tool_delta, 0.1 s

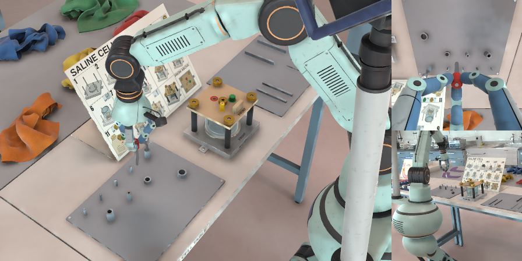R -156 902 877, -1 100 0, -91 -1 -41, 12, tips 0 -14 146, 13 7 146, -12 6 146. Base. Camera 1100, 0 70 71, 100 1 0

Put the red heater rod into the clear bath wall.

R475453491501500500488t500511495i485492491m515492491 B500500500
